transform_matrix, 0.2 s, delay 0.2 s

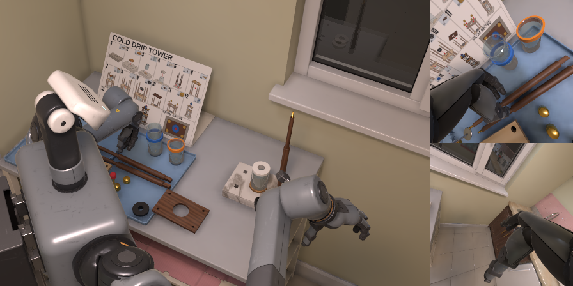R 543 -224 1278, 0 0 -100, 100 0 0, 96, tips 17 -13 122, 29 106 123, 6 107 125, -18 107 121. L 298 577 857, -39 -24 -89, -69 -57 45, 27, tips 17 -25 123, 25 -69 125, 6 -69 125, -15 -68 121. Base. Camera -14 -780 2315, 30 62 -72, 91 -40 3
right matrix: 0.001 1.000 0.000 0.543 1.000 -0.001 0.000 -0.224 0.000 0.000 -1.000 1.278; gripper: 0.096; thumb: 0.017 -0.013 0.122; index: 0.029 0.106 0.123; middle: 0.006 0.107 0.125; ring: -0.018 0.107 0.121
left matrix: 0.614 -0.686 -0.391 0.298 -0.787 -0.570 -0.235 0.577 -0.061 0.452 -0.890 0.857; gripper: 0.027; thumb: 0.017 -0.025 0.123; index: 0.025 -0.069 0.125; middle: 0.006 -0.069 0.125; ring: -0.015 -0.068 0.121
base: 0.000 0.000 0.000

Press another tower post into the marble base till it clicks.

right matrix: 0.001 1.000 0.000 0.542 1.000 -0.001 0.000 -0.224 0.000 0.000 -1.000 1.279
left matrix: 0.633 -0.670 -0.388 0.299 -0.772 -0.580 -0.259 0.576 -0.052 0.464 -0.885 0.837; thumb: 0.016 -0.025 0.123; index: 0.026 -0.069 0.125
